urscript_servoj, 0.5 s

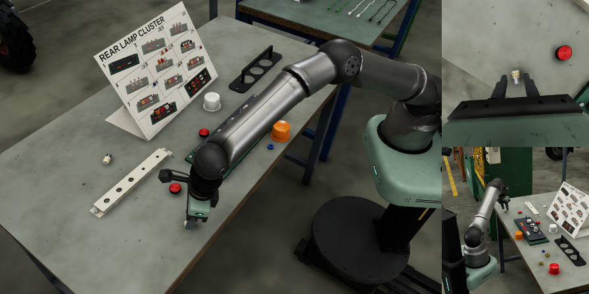R joints -20 57 23 60 -32 55 42, 673 357 41, 25 2 -97, 10 -100 0, 35. Torso joints 461. Base. Camera 566 834 810, 5 -69 -73, -100 -7 1
servoj([-0.3564, 0.9978, 0.3996, 1.0467, -0.5515, 0.9608, 0.7247])
rq_move(173)
set_torso([0.461])
set_base([0.000, 0.000, 0.0000])

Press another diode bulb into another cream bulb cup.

servoj([-0.3422, 1.0202, 0.4068, 1.0720, -0.5638, 0.9100, 0.6699])
set_base([0.000, 0.000, -0.0002])
